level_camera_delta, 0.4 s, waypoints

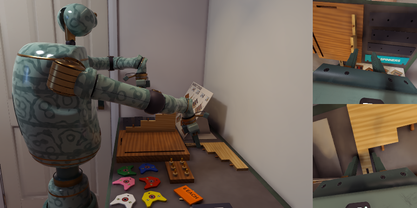R 213 480 1121, 34 94 3, 11 0 -99, 42. L -66 309 1289, 9 99 -9, 5 9 99, 40. Base. Camera 504, 0 24 97, 100 -2 0

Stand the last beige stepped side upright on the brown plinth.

R501498500501501500458 L500500499 B500500500
